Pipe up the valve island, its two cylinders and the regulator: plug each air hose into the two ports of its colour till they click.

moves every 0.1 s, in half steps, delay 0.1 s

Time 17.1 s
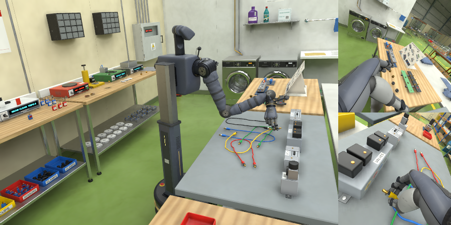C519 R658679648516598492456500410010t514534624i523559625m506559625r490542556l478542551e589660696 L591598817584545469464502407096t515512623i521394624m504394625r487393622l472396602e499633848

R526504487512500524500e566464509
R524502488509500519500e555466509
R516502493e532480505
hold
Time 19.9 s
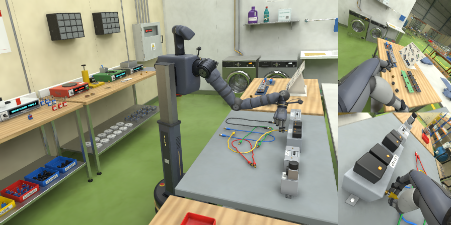C519 R666681644497600502455500411010t514534624i523559625m506559625r490542556l478542551e607650699 L591598817584545469464502407096t515512623i521394624m504394625r487393622l472396602e499633848

R519498496
R523498495500500500500
R524498494
R520500495
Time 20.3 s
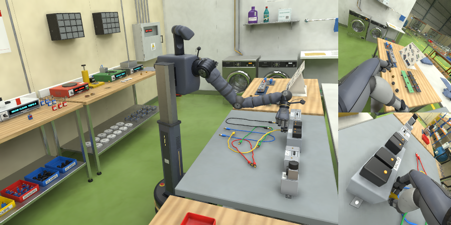C519 R669680643496600502455500411010t513534624i523559625m506559625r490542556l478542551e611647698 L590598817584544468464502407096t515512623i521394624m504394625r487393622l472396602e499633848

hold
Rt509527489m500485493r500501500
hold
R513500499t507520493i499490497m500489495
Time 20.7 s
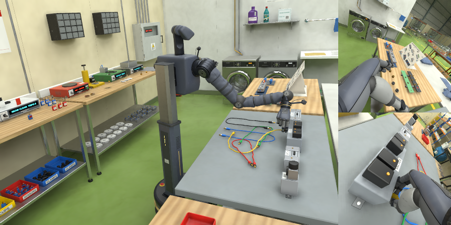C519 R670680643495600502454500411010t510535624i523559625m506560626r490542556l478542551e612646698 L590598817584544468464502407096t515512623i521394624m504394625r487393622l472396602e499633848

R507500499t502507498i500497499m499496498
R501500501497500497500t500499500i500501500m499501500r500499500
R496502504493500484500t500498500i500502500m499502500
R486504508486498467500t500497500i499503500m499503500
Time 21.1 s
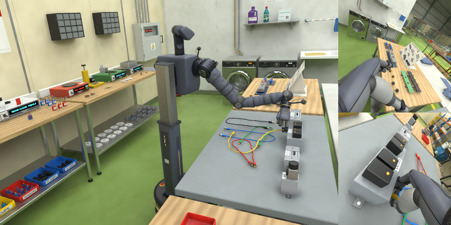C519 R670680643496600501454500411012t510534624i524561625m506561626r490543556l478542551e611647698 L591598817584545469464502407096t515512623i521394624m504394625r487393622l472396602e499633848

R477504511477498455500t500496500i500503500m500503500
R476502512473498448500t500496500
R477504511472498444500
R478508509472500444500
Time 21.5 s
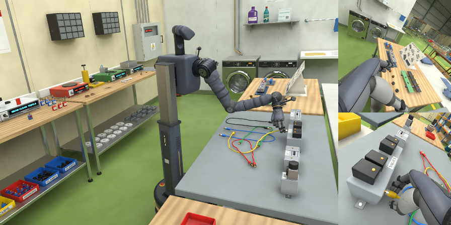C519 R668681644527596487456500410020t510530624i523565626m506565626r490542556l478542551e595657706 L591598817584545469464502407096t515512623i521394624m504394625r487393622l472396602e499633848

R480510508474500445500t502499500m500501499r500499502l500499501
R481508509472498444500t503500500r500499506l501498505e392526510
R478508509472498444500t504500501r500499506l500498504e388522479
R478510509475500447500l501499506e398514455
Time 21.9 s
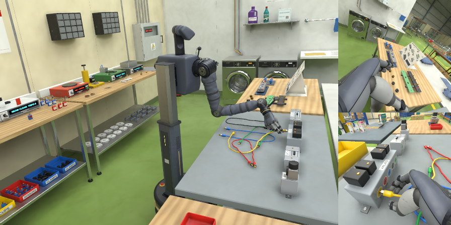C519 R665682645562572470456500410022t512528624i524565626m506565625r490541558l478541552e572665711 L591598817584545469464502407096t515512623i521394624m504394625r487393622l472396602e499633848

R486508505484500465500r500500502l500499504e439506464
R496506501t501500500r500500502l501499504
Rr500500503l500500502
Rr500500503
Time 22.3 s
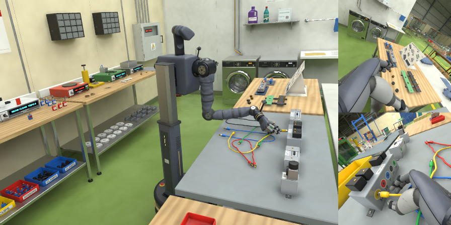C519 R662682646578550462457500410022t514528625i524565626m506566625r490541563l479539558e558667705 L591598817584545469464502407096t515512623i521394624m504394625r487393622l472396602e499634848

Rr499500504
Rt500504500i500495500m500496500r500500502
R499498499t500505500i500494500m500495500e496500490
R497498497501498499500t500505500i500494500r500500499e492500483
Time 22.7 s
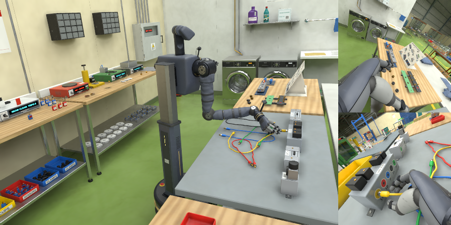C519 R662682646578550462457500410020t515529624i524564626m506565625r490540567l478539559e558667705 L591598817584545469464502407096t515512623i521394624m504394625r487393622l472396602e499634848

Rt500505500i500494500m500495500e492500486
Rt500504500i500494500m500495500
Rt500505500i500494500m500495500
Rt500505500i500493499m500495500
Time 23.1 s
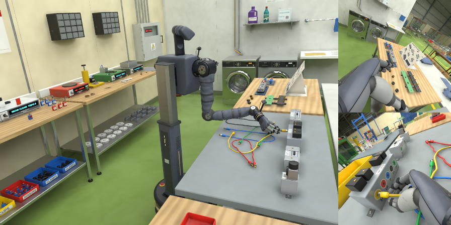C519 R662682646579550463457501410007t515535624i524556626m506558625r490540566l478539559e557667703 L591598817584545469464502407096t515512623i521394624m504394625r487393622l472396602e499634848

Rt500505500i500495499m500495500
Rt500505500i500499499m500495500
Rt500507499m500494499
R503502500t500504499m500495499
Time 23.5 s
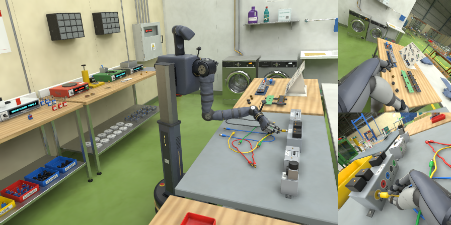C519 R662682646579550463457501410000t515538625i524552626m506555626r490540566l478539559e557667703 L591598817584545468464502407096t515512623i521394624m504394625r487393622l472396602e499634848

R513502496t502518493i498492497m500491495r500500499l501500499e510498490
R523502492t504533484i496484494m499484490r500500497l501500497e519498479
R529500490t506542475i494479490m498479486e526498481
R539500489t506536480i493484492m499482489r500500497e532500487
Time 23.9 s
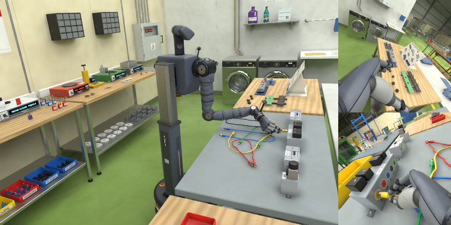C519 R662682646578550463457500410000t513541625i525550625m506554626r490540565l479539558e558667701 L590598817584544468464502407096t515512623i521394624m504394625r487393622l472396602e499633848

R536504486t506529485i495493496m501483491r500500497l500500498e531498490
R532498481t506518492i499498499m500487494l500500498
R532496478t505512496i500499500m500490496r500500497l500500498
R528498480t506507497i501500500m501492496r500501498l500501498
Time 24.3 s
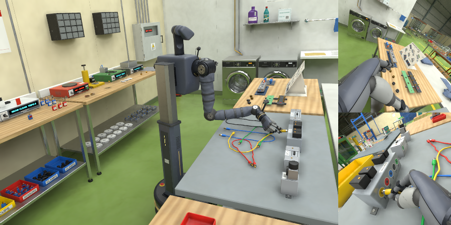C519 R666682646578550463457501410000t511550620i520543622m504553625r490540561l479540555e562667700 L590598818584544468464502407096t515512623i521394624m504394625r487393622l472396602e499633848

R518496481t505510496m502492496l500501499
R510494485t505512495i500501500m501491495
Rm501490494
R509494483t505514494i500501500m500489494
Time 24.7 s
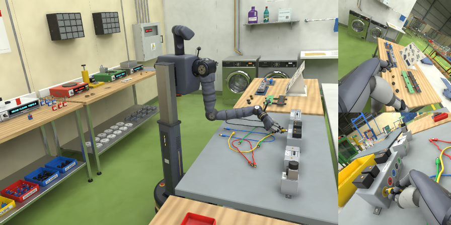C519 R668682646578551463457501410000t512549622i521541621m505554626r490541560l478540554e563666700 L591598818584544468464502407096t515512623i521394624m504394625r487393622l472396602e499633848

R500494486t505515493i500501500m500488493
R489494491t506516493i500500501
R478494494t506517492i500499500m501487493
R472496496t506518492
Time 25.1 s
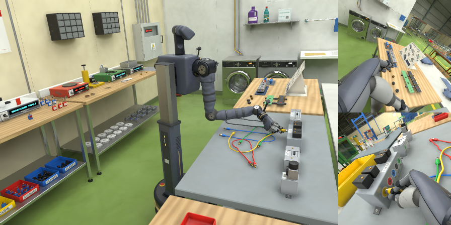C519 R668682646579550464458501409000t512549622i521541621m505553626r490541560l478540554e562666700 L591598817584545468464502407096t515512623i521394624m504394625r487393622l472396602e499633848

R476494498t505520490i498496497m499487492r500501499
Rt505521489i498495497m497485491
R492496494t506521489i498494497l500500499
Rt506518491i499495498m503488493r500500499
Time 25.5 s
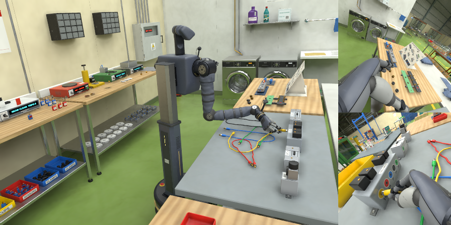C519 R664681646579550464458501409000t511549621i521542622m502552625r490542559l478540554e559667701 L591598817584545468464502407096t515512623i521394624m504394625r487393622l472396602e499633848

Rt505513495i500498500m501490495
Rt504507497i501500500m500492496r500499500l501500501
Rt503502500i501503501m500494497r500499501
Rt503501500m501495497r500500502
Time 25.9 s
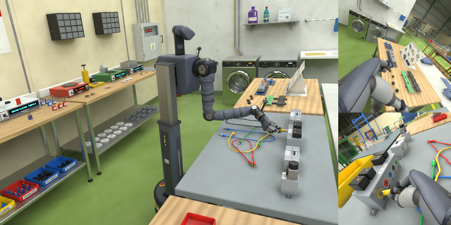C519 R664681646579550464458501409000t512549622i522543623m505553626r490542559l478540553e559667701 L591598817584545468464502407096t515512623i521394624m504394625r487393622l472396602e499633848

R499498496t503498501i502506502m500498498r500500502l500500502
R500500500500500500500t503490502i502514503m500505499r500500503
R494502500t503483502i502520503m500510499r500501503
R487504498t503482502i502521502m501511499r500500502l500500502
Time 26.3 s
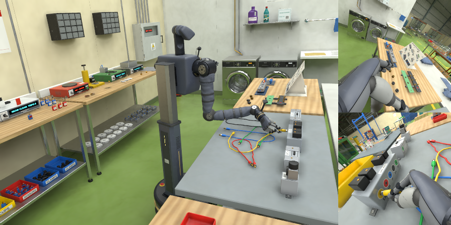C519 R664681646579550464458501409000t512547622i522544623m506555626r490541561l478540555e559667701 L591598817584545468464502407096t515512623i521394624m504394625r487393622l472396602e499633848

R487504498m501509499r500500503
Ri502519502m501506499r500499503
Ri502518503m500503499r500499503l500500502
Rt500499500i501518503r500498503
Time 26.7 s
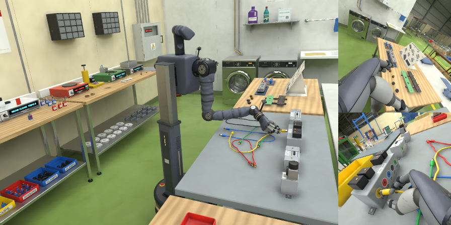C519 R663682647579550464458501409017t515529624i523555622m507568625r490541565l478540557e557667701 L591598817584545469464502407096t515512623i521394624m504394625r487393622l472396602e499633848

Ri502518504m500499499
Ri502519504m500497499l501499501
R495502491499504501500i500508504m498505500
R495502491i497492500m497512500
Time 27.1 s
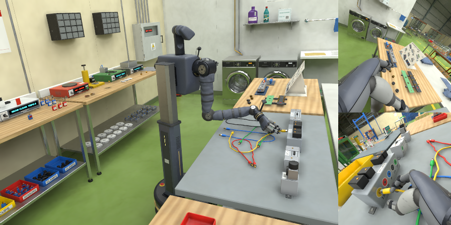C519 R663682647579550464459501409021t515529624i523559622m507570625r490540568l478540559e557667701 L591598817584545469464502407096t515512623i521394624m504394625r487393622l472396602e499633848

R495502491500502500500m498512500
Ri497492499m499511500
Ri499494499
Ri501500502
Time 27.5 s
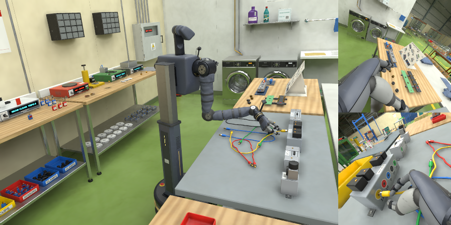C519 R662682646579549463458500409022t515528624i520550622m504583626r490539568l479539559e557667701 L591598817584545468464502407096t515512623i521394624m504394625r487393622l472396602e499633848

Ri502503502
Ri501505502
R501500501
R501500499
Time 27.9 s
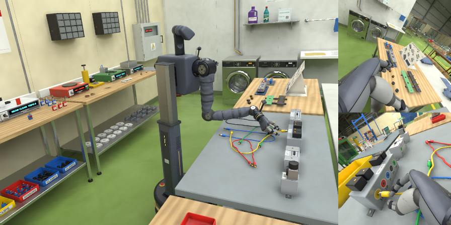C519 R662682646579550463457500410024t515528624i520548623m504586625r490539568l479539559e557667701 L591598817584545468464502407096t515512623i521394624m504394625r487393622l472396602e499633848

Ri501505502
Ri502506503
Ri502508503
Ri502509503
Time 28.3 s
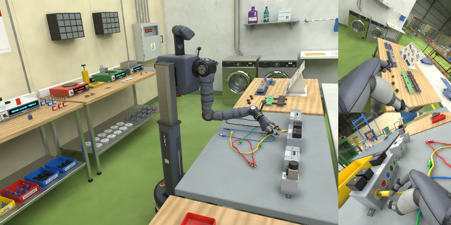C519 R662682646579550463457500410025t515528624i521550624m504586625r490539568l479539559e557667701 L591598817584545469464502407096t515512623i521394624m504394625r487393622l472396602e499633848

Ri501510503
hold
Ri499509502
Ri498508502
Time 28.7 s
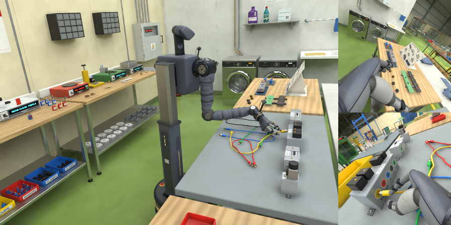C519 R662682647579550463457500409026t515528624i521553625m504586625r490539568l479539559e557667702 L591598817584545469464502407096t515512623i521394624m504394625r487393622l472396602e499633848

Ri498506501
Ri499504501
Ri501502500
Ri502500500
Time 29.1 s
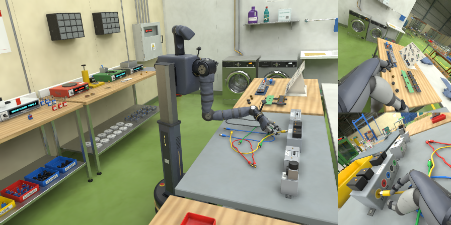C519 R662682646579549463457500409026t515528624i519554624m504586625r490539568l479539559e557667701 L591598817584545469464502407096t515512623i521394624m504394625r487393622l472396602e499633848

Ri502498500
Ri502496500
Ri501495500
Ri501498501
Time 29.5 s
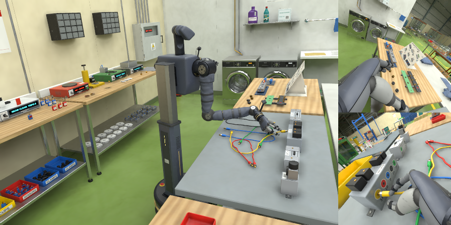C519 R662682646579550463457500410024t515528624i522549624m504586625r490539568l479539559e557667701 L591598817584545468464502407096t515512623i521394624m504394625r487393622l472396602e499633848

Ri499502501
Ri498507501
Ri498508501
Ri498508501
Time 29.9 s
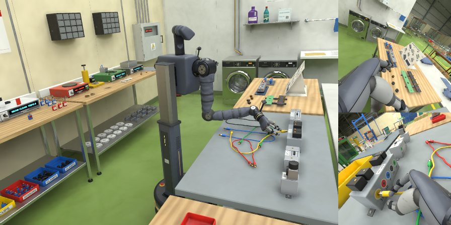C519 R662682646579550463457500410024t515528624i521550624m504586625r490539568l479539559e557667701 L591598817584545468464502407096t515512623i521394624m504394625r487393622l472396602e499633848

Ri498508501
Ri500508502
Ri502507502
Ri503504503
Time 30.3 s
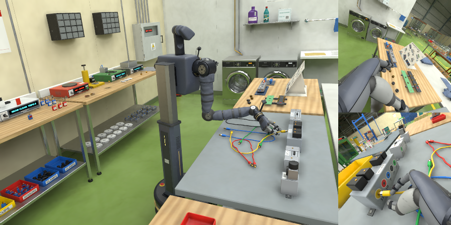C519 R662682646579550463457500410026t515528624i519554623m504586625r490539568l479539559e557667701 L591598817584545469464502407096t515512623i521394624m504394625r487393622l472396602e499633848

Ri503499501
Ri502495500
hold
Ri500498500
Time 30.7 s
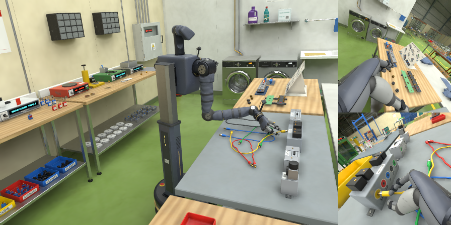C519 R662682646579550463457500410024t515528624i522550624m504586625r490539568l479539559e557667702 L591598817584545469464502407096t515512623i521394624m504394625r487393622l472396602e499633848

Ri498501501
Rt500499500i499507502m501500500r500501498
R499498499i502518502m502491500
R496498493500502500500m502488500
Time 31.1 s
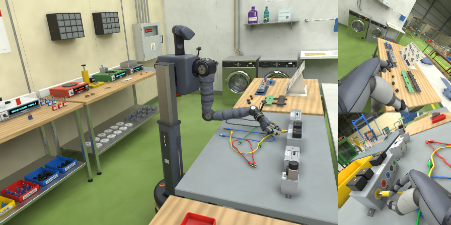C519 R662682646579550463457500410025t515528624i521550624m504585626r490540567l479539559e557667701 L591598817584545468464502407096t515512623i521394624m504394625r487393622l472396602e499633848

R495498488m501488500
R495500486m501488500
R495500488t501507499i500499499m500500499r500500499
Rt501500500i500501500m500497500
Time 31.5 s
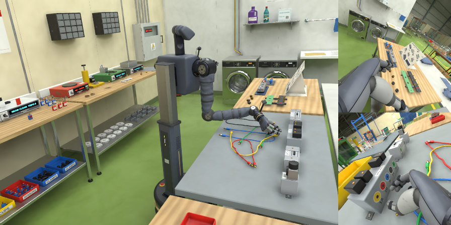C519 R661682644578550462457500410025t515527624i524566626m506570626r490540566l479539559e557667701 L591598817584545469464502407096t515512623i521394624m504394625r487393622l472396602e499633848

Rt500499500i500501500m500497500
R500500500
R500504500
R499508499
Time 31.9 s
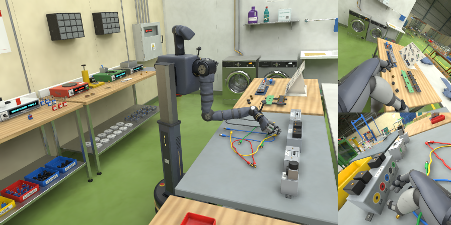C519 R661682644578550462457500410024t515528624i524566626m506567625r490540566l479539559e556667700 L591598817584545469464502407096t515512623i521394624m504394625r487393622l472396602e499633848

R500510500
R500510500
hold
hold
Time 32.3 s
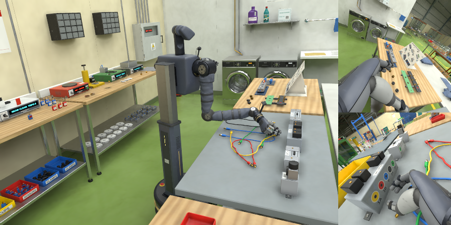C519 R661684644578550462457500410024t515528624i524566626m506567625r490540566l479539559e556667701 L591598817584545469464502407096t515512623i521394624m504394625r487393622l472396602e499633848

R497498500t500499500i500501500e496500490
R490480504t500496500i500504500m500504500e488500478
R483458511498498504500e483498467
R480440519495490521500m500503500e482492446
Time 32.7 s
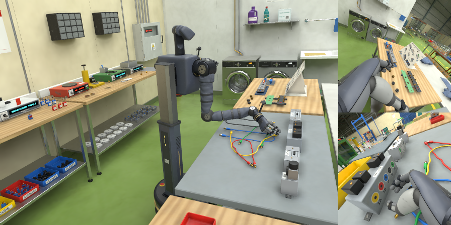C519 R659681644578550462457500410028t515525624i524569626m506569625r490540566l479539559e555667698 L591598817584545469464502407096t515512623i521394624m504394625r487393622l472396602e499634848

R479434525490482539500e489486418
R485452525487474550500e502478397
R495476521487468556500e512476410
R505496517488464558500e518478434
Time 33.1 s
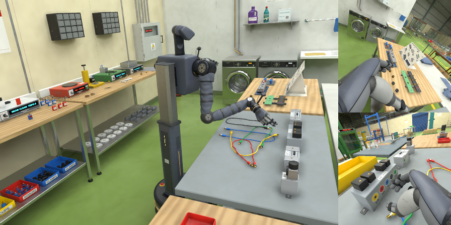C519 R655670650566569469473482405031t515524624i524570626m506570625r490540566l479539559e553664682 L591598817584545468464502407096t515512623i521394624m504394625r487393622l472396602e499634848

R509508516491462555500e520480446
R509520513494458552500e517480448
R508532512498458548500e516480452
R507540507500468538500e511484465
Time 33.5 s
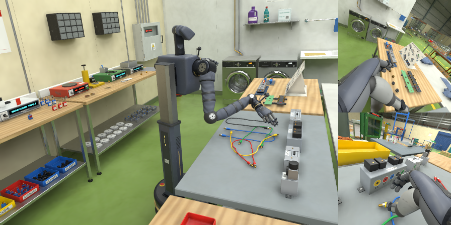C519 R656674653541589480511473404032t515524624i524570626m506570625r490540566l479539559e557659669 L591598817584545469464502407096t515512623i521394624m504394625r487393622l472396602e499634848

R506540503501478524500e506488480
R504526502502488511500
hold
R500498500500500500500
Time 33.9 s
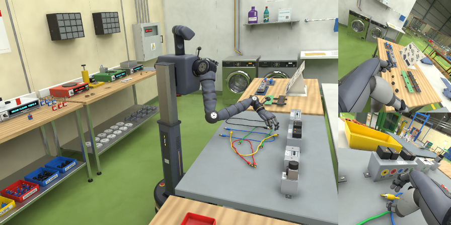C519 R657681654529595486529477407032t515524624i524570626m506570625r490540566l479539559e558657664 L591598817584545469464502407096t515512623i521394624m504394625r487393622l472396602e499633848

hold
R501500499499500501500t500504500i500495500m500495500
R505508490501496513500t500507499i500496499m500496499
R508514482503492524500t500503500i500497500m500497500
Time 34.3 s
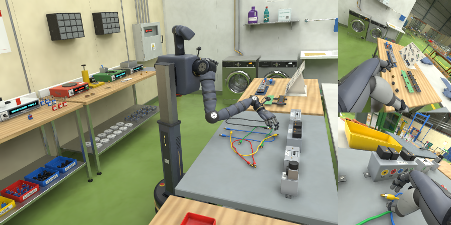C519 R657681654527595485529477407027t515525624i524568626m506568626r490540566l479539559e558657664 L591598817584545469464502407096t515512623i521394624m504394625r487393622l472396602e499633848

R509516481505490531500t501507499i500496499m500496499
R509516483504488534500t501516495i499492498m499492497r500500497l500500498
R509516486503488535500t500503500i500498500m500498500r500500501l500499500
R507516490504488534500t499494502i500503501m500503501r500500501l500500501
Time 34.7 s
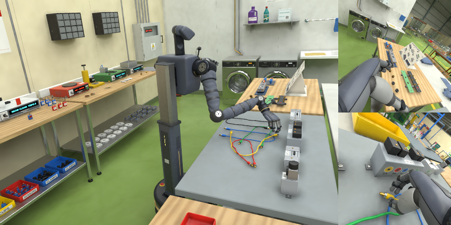C519 R658685650505599490541489409008t516538622i523561624m506561623r490540564l479539558e566654661 L591598817584545469464502407096t515512623i521394624m504394625r487393622l472396602e499633848

R506518495505490526500
R502520496504494516500t500494501
R501516499503498509500e509494495
R500512500
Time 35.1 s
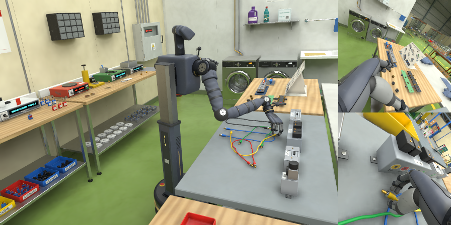C519 R658689649488599493547499412022t515528624i523566625m506566625r490540566l479539560e572652659 L591598817584545469464502407096t515512623i521394624m504394625r487393622l472396602e499633848

R497506497
R494502497
R496500498
hold
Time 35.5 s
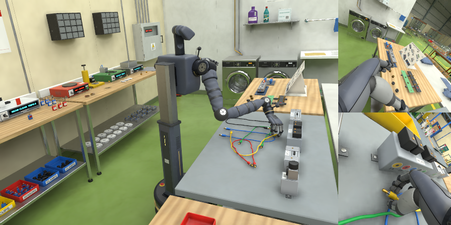C519 R657690649488599493547500412022t515528624i523566625m506566625r490540566l479539560e572651658 L591598817584545469464502407096t515512623i521394624m504394625r487393622l472396602e499633848

hold
Rt500504500i500496500m500496500
R500500500t500505500i500495500
Ri500495500m500495500
Rt500504500i500495500m500495500
